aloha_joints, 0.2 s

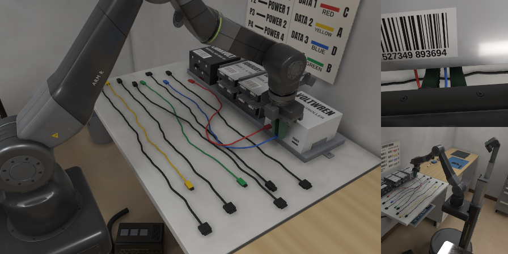R joints 4 50 67 1 54 -6, 683 -108 51, 16 1 -99, 1 -100 -1, 13. Torso joints 490. Base. Camera 115 -567 575, 41 69 -59, 86 -51 1
[0.076, 0.878, 1.170, 0.026, 0.938, -0.104, 0.12, 0.490, 0.000, 0.000, 0.000]

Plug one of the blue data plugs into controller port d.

[0.075, 0.891, 1.145, 0.025, 0.933, -0.101, 0.00, 0.490, 0.000, 0.000, 0.000]
